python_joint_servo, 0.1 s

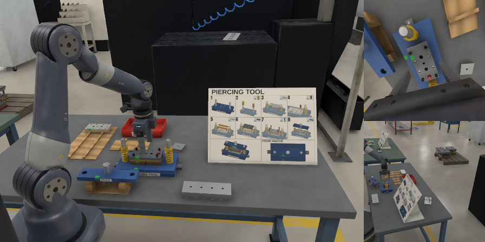R joints 28 26 96 0 58 -115, 416 -186 105, 1 0 -100, 100 -5 1, 76. Torso joints 487. Base. Camera -494 -471 650, 89 14 -43, 13 -99 -4
arm.servo_j([0.483, 0.450, 1.680, 0.001, 1.005, -1.999])
arm.gripper.move(0.076)
torso.move(0.487)
base.move(0.000, 0.000, 0.000)

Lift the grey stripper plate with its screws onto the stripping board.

arm.servo_j([0.477, 0.449, 1.680, 0.001, 1.008, -2.063])
